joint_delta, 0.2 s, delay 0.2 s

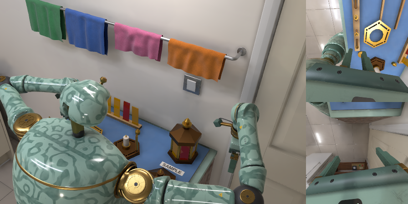R joints 129 76 -99 104 -132 140 -127, 409 -433 274, 0 -1 -100, 98 20 0, 110. L joints 107 73 -90 142 136 -114 1, 318 273 167, 0 -1 -100, 96 -26 1, 28. Torso joints 316. Base. Camera -446 -561 1119, 70 39 -60, 52 -86 4

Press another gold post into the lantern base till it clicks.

R500500500500499500500500 L483502494502477508495500 B500500500
